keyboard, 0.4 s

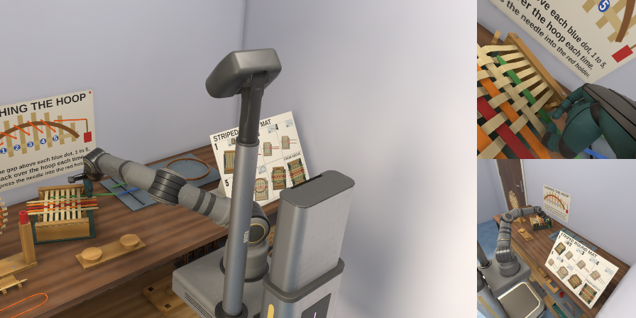R -438 928 1451, -3 100 2, -41 -3 91, 2, tips 15 27 91, 16 48 92, 5 35 53. Base. Camera 990, 4 46 89, 100 -8 0

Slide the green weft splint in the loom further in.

> d25 r12 w7 e2 z8 thumb -1 -3 0 index -1 6 -1 middle 1 0 7
